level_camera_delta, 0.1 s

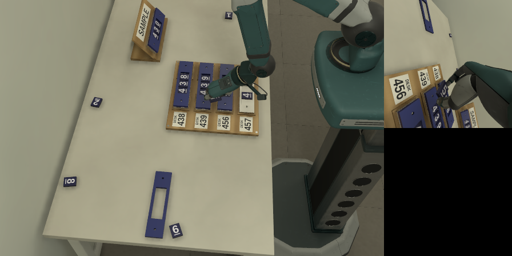R 79 1086 907, -15 90 42, -95 -1 -32, 23, tips 15 20 124, 15 70 126, 6 44 64. Base. Camera 1989, 0 81 58, 100 0 0

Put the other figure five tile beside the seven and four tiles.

R544510554504516500485t500508499i501492499m500500500 B500500500
